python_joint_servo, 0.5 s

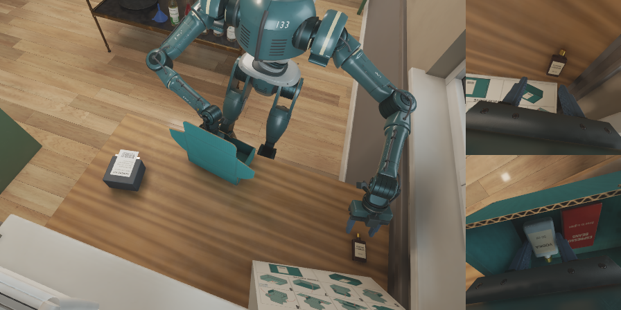R joints 60 26 -92 98 49 -77 80, 434 -69 760, 21 -1 -98, 4 100 0, 47. L joints 54 68 -58 70 67 -65 18, 530 568 870, 32 18 -93, -27 96 9, 63. Torso joints 393. Base. Camera 926 245 1722, -47 -19 -86, -44 90 4
right.servo_j([1.054, 0.454, -1.601, 1.716, 0.858, -1.352, 1.394])
right.gripper.move(0.047)
left.servo_j([0.946, 1.179, -1.013, 1.230, 1.165, -1.141, 0.312])
left.gripper.move(0.063)
torso.move(0.393)
base.move(0.000, 0.000, 0.000)

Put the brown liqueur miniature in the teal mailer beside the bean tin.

right.servo_j([1.054, 0.455, -1.601, 1.717, 0.857, -1.352, 1.395])
right.gripper.move(0.037)
left.servo_j([0.888, 1.059, -1.055, 0.924, 1.207, -0.924, 0.128])
